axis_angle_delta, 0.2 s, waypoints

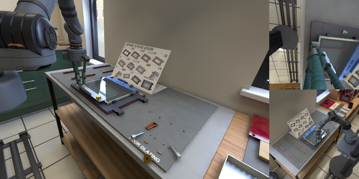R 434 199 66, 0 0 -100, 65 76 0, 23. Base. Camera 123 -526 385, 67 61 -43, 69 -72 7

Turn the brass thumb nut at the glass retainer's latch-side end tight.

position: 0.0 0.0 0.0; rotation: 0.00 0.00 -1.00 28.0; gripper: 1.4
base: 0.0 0.0 0.0
